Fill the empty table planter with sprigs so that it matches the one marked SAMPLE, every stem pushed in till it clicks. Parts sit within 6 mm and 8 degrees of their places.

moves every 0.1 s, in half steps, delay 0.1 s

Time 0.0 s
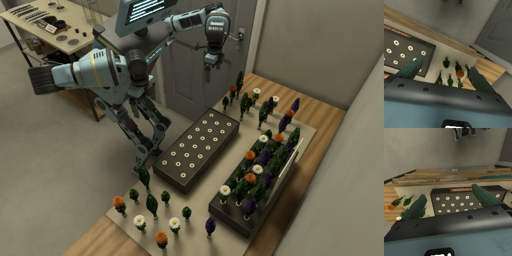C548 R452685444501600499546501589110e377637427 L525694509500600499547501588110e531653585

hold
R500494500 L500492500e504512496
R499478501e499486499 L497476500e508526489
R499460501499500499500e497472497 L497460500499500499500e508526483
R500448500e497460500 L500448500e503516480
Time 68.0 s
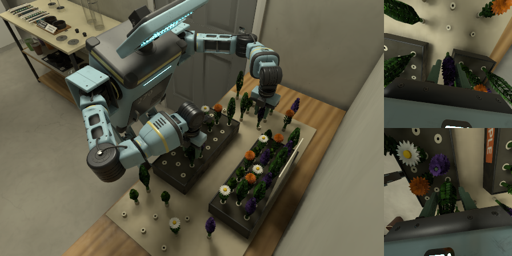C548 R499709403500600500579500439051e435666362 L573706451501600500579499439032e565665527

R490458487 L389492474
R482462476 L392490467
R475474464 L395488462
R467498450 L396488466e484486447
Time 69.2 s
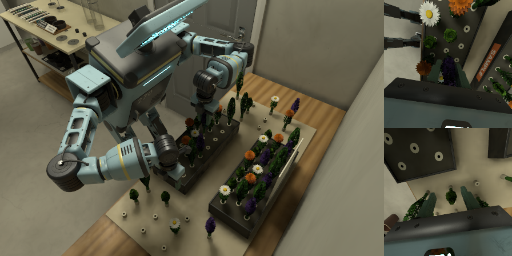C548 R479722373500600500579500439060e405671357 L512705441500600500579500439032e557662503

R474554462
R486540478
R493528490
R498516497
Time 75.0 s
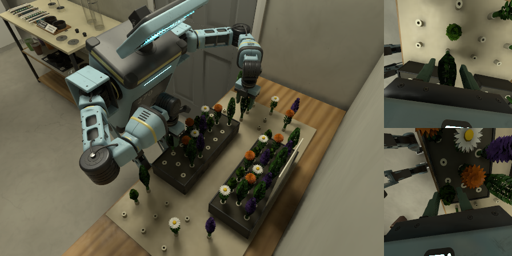C548 R479713419500600500579500439040e430667360 L565723486500600500579500439060e563671563

R502516499
R499522498
R497520500
R497516500
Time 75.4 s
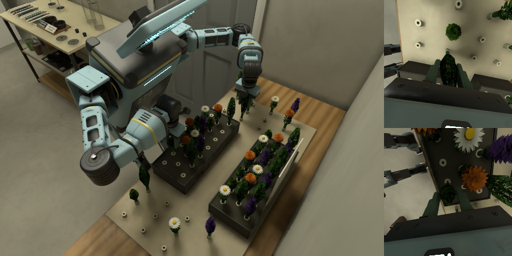C548 R479716419500600500579500439040e430669360 L565723485500600500579500439036e563671562

R500510500
hold
hold
R500500500
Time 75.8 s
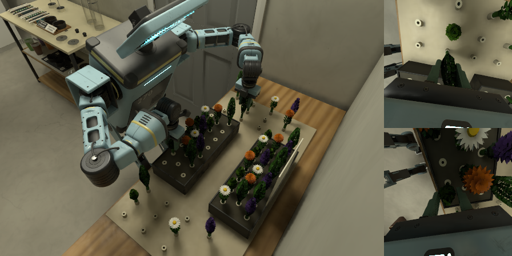C548 R479718419500600500579500439040e429670360 L565723485500600500579500439033e563671562

L500500500500500500497
R500502500
R500510500
R500520500 L500498500
R498522501 L500488500
R500520500 L500474500
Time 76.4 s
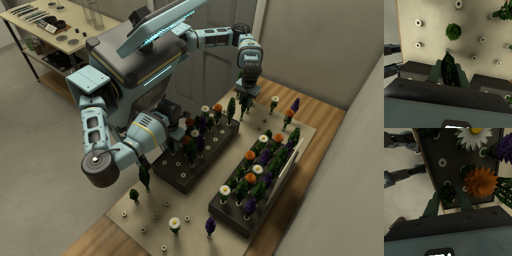C548 R479721419500600500579500439040e429671360 L565722485500600500579500439032e563671562

R500514500 L500458500
R500512500500500500510 L499448496e502476493
R500510500 L499444483e504468479
R500506500 L499446466e508472464
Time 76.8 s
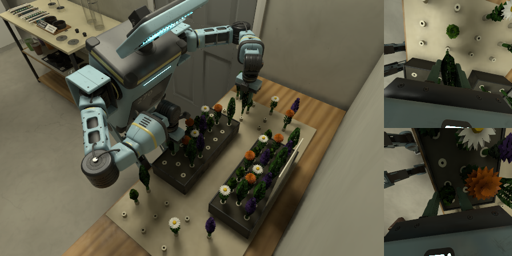C548 R479722419500600500579500439049e429672360 L565713485500600500579500439032e563668562

R502492499 L496448440
R500490500 L492456418
R502488499 L486466403
R499484498 L479480397
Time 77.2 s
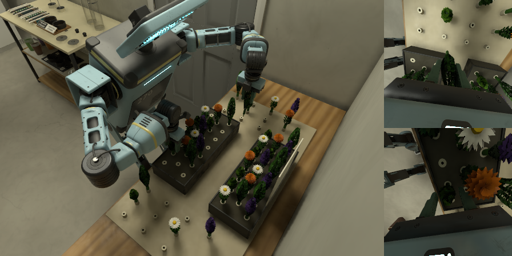C548 R479721419500600500579500439051e429672360 L563702471500600500579500439032e565662549

R501466494 L464486401
R503446485 L448490409e489484407
R508432464 L431494420499500498500e485486415
R513430445 L419498431e483490425
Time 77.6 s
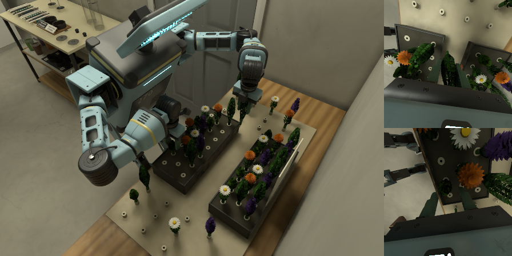C548 R479713416500600500579500439051e428668360 L554700450499600500579501439032e564660528

R524440426 L412498441e480492427
R535454415500500500509 L407498445e476490430
R543474409 L409498447
R550486408e497494500 L410496448
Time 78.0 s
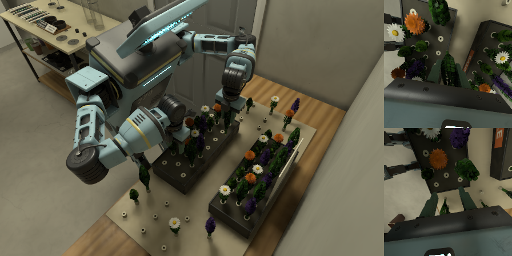C548 R485701400500600500579500439057e423663359 L535699438500600500579500439032e560657511

R556492406e510494503 L419500454
R558496408e515496503 L435508462
R559500409 L458514475
R560500411 L477516487
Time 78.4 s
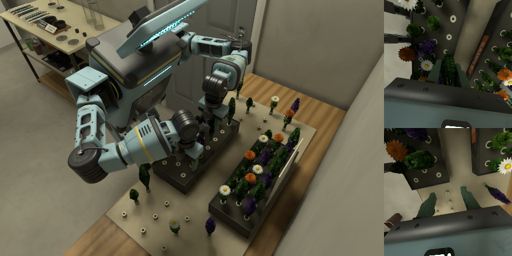C548 R497699380500600501579500439060e424662359 L519700428500600500579500439032e553656498

R560502411 L491512495
R559508409
R557516410
R554526410 L500500500500500500497
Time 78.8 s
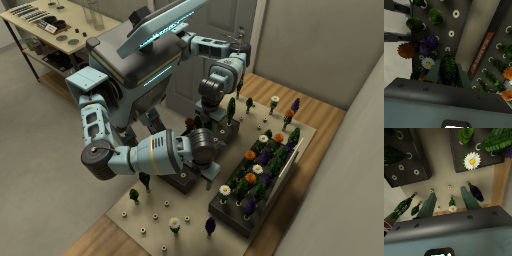C548 R509700361500600501579501439060e433662362 L517702427500600500579500439037e552658495

R548540415
R538552418
R521564429 L501500502500500500506
R504574439
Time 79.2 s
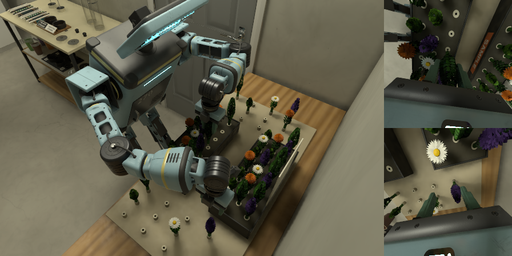C548 R518708343500600501579501439060e445664367 L517702427500600500579500439039e552658495

R490576457 L498500501500500500506
R485572474
R489554486
R495534494
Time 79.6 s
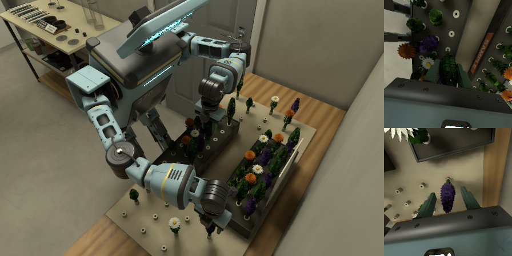C548 R515724335500600501579501439060e446670368 L517702427500600500579500439039e552658495

R499516498
hold
L500500500500500500506
hold
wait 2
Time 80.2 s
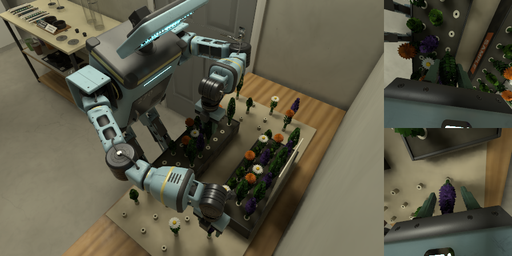C548 R515727334500600500579500439060e446673367 L517702427500600500579500439040e552658495

hold
R501500502500500500471 L502508499500500500507
L502516499
R501502502 L502520499
L500520497
L499516498
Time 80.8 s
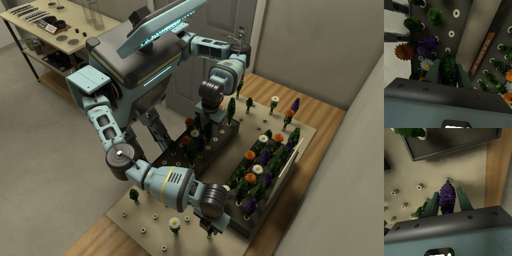C548 R515727334500600500579500439038e446673367 L517705427500600500579500439040e552659495

L500510500
hold
L500502500
R500502500500500500497
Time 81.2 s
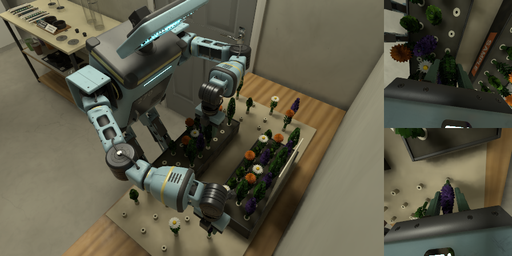C548 R515727334500600500579500439033e446673367 L517707427500600500579500439040e552661495

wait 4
R500490500 L500510500
R500476500 L500520500
R500456500 L501524502
R500444503 L500520500
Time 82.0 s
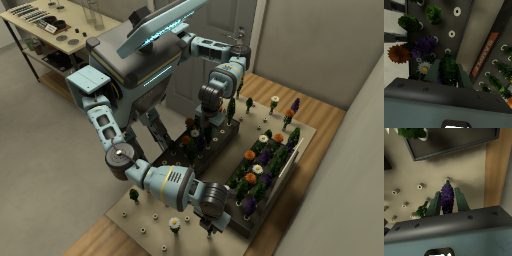C548 R515725334500600500579500439032e446672367 L517709427500600500579500439040e552662495

R494444515 L500512500
R486452531 L502512499500500500511
R474460555 L502510499
R464464578 L500500500
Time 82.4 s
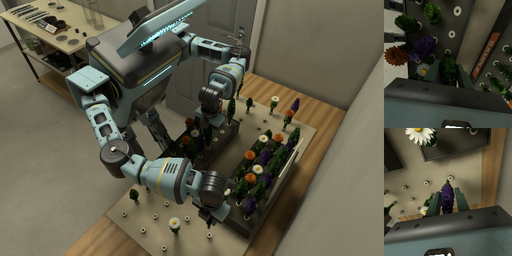C548 R514713338500600500579500439032e442667365 L517711427500600500579500439048e552663495

R456470594 L498490501
R454480601e448492482 L498488501
R457486604 L502488499
R456486604 L502484499
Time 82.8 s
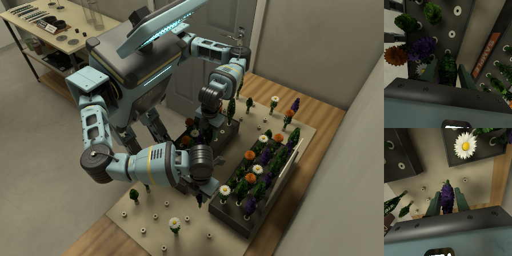C548 R505707356500600499579499439032e430665360 L517711427500600500579500439051e552663495

R455486603 L502468503
R454488601 L506448508e500466507
R460494592 L523434520e508458524
R467502578 L538430534
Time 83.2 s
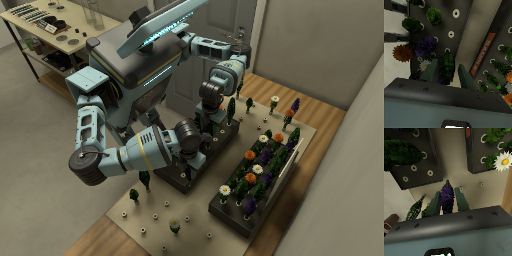C548 R496704378500600499579499439032e423665359 L518704428500600500579500439051e552659496

R477510555 L557440547
R487516533 L573456555501500502509e527476565
R494512515 L587476554e528482572
R498506504503500500500 L593494549
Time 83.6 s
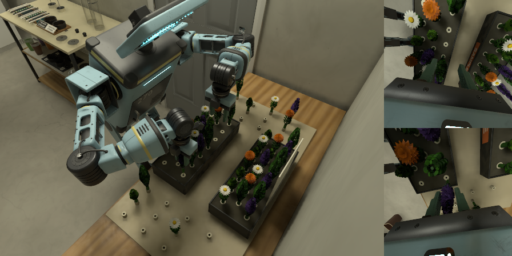C548 R491706390500600499579499439032e422665359 L529691437500600500579500439058e557652507

R500500500 L597512544
L598524538
L598530536
L600532534
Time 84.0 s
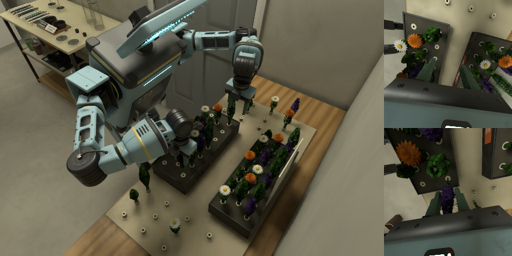C548 R490706391500600500579500439032e422666358 L550692447499600500579500439060e562655521

L600532534e509514541
L600530534
L598528536
L598530536
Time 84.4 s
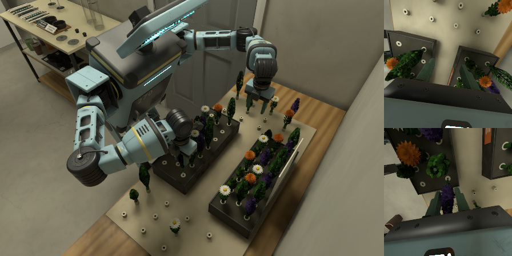C548 R490706391500600500579500439032e422666358 L571699454499600500579500439060e564658529

L600528534
L600524534
L601524533e499504498
L601524533
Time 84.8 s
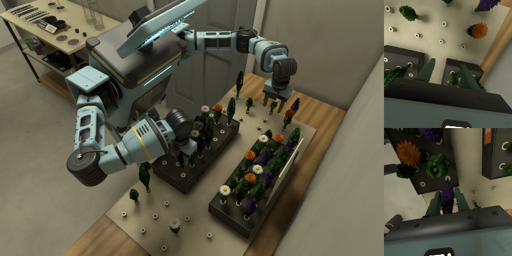C548 R490706391500600500579500439032e422666358 L593705461499600500579501439060e565662532

L600524534
R500502500 L595530538
L585538545
L573548552
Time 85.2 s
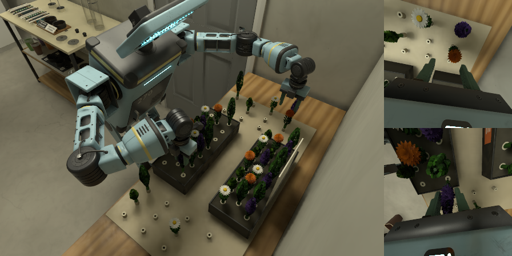C548 R490706391500600500579500439032e422666358 L614711469499600500579501439060e565664528

L555556549500500497500
L535558536
L519550521
L506534508
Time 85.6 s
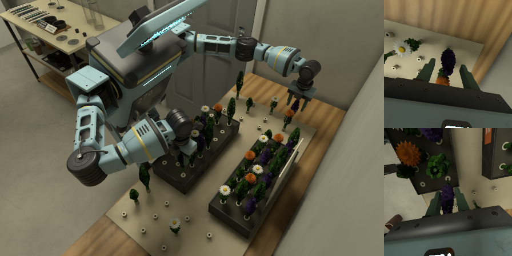C548 R490706391500600500579500439032e422666358 L626722480500600500579500439060e564669525

L501518502
hold
hold
hold
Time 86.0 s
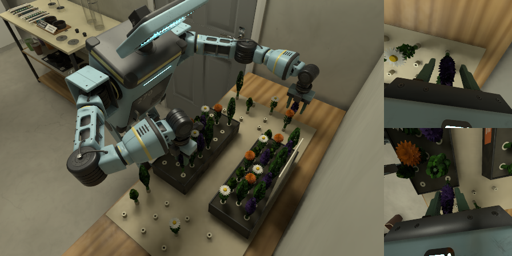C548 R490706391500600500579500439032e422666358 L627727481500600500579500439060e564671525

hold
R500508500 L500500500500500500471
R500516500 L499500498
R499522498
R499520498
